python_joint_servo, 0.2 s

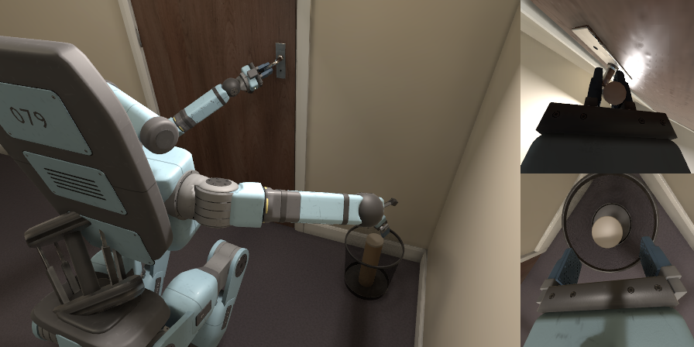R joints 66 61 -108 65 -110 35 -121, 610 -682 422, 31 -23 -92, -59 -81 0, 94. L joints 65 -3 -46 67 36 -10 143, 799 -137 985, 65 -71 28, 38 62 69, 17. Torso joints 18. Camera -519 -677 1558, 71 33 -62, 38 -92 -5
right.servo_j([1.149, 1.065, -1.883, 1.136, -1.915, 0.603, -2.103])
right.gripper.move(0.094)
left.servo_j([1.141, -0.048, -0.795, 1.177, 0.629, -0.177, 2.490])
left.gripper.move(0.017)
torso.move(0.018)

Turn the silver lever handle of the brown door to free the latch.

right.servo_j([1.148, 1.064, -1.882, 1.134, -1.913, 0.604, -2.106])
left.servo_j([1.106, -0.030, -0.795, 1.250, 0.638, -0.198, 2.489])
left.gripper.move(0.000)
